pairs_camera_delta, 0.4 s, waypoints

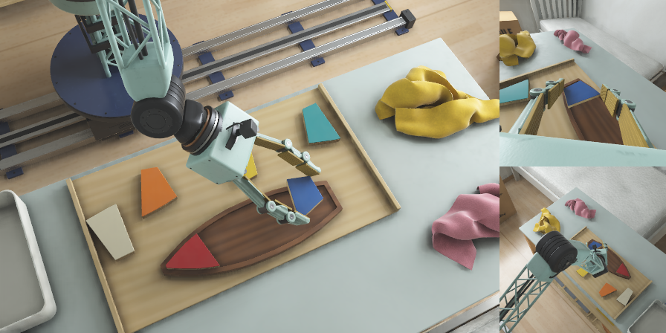R 104 52 1006, 76 46 46, -26 86 -43, 97. Camera 1804, 4 -44 -89

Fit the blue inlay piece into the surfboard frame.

position x=+20 y=+16 z=+20 rotation rx=-0.9 ry=+1.2 rz=+1.0 grip=-12
